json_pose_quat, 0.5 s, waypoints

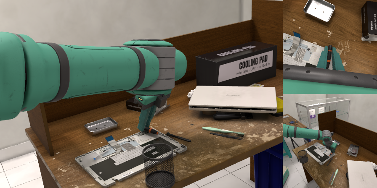R 875 -9 780, 20 37 -91, 88 -48 0, 15. Camera -182 -339 1323, 89 28 -36, 26 -96 -9
{"arm": {"position": [0.875, -0.009, 0.780], "rotation": [0.112, -0.840, -0.498, -0.184], "gripper": 0.015}}

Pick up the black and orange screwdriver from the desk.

{"arm": {"position": [0.864, 0.029, 0.805], "rotation": [0.033, -0.967, -0.217, -0.128], "gripper": 0.014}}
